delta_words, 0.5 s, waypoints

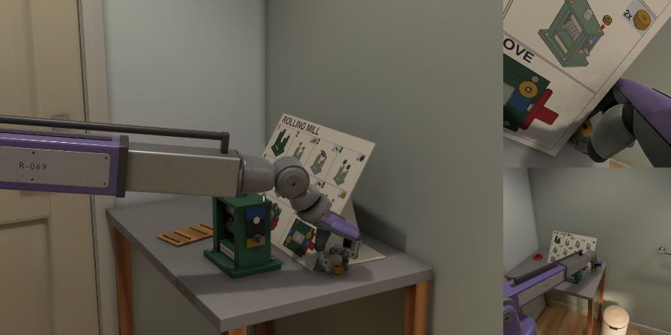R 172 537 1298, 0 100 0, 96 0 29, 6, tips 15 28 122, 16 64 123, 7 33 79, -8 29 72, -17 31 63. Base. Camera 555, 0 25 97, 100 1 0

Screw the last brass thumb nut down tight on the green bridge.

R left 7 up 52 near 9 ccw 5 close 6t502518494i501485496m500499493r500498494l500500495 B500500500
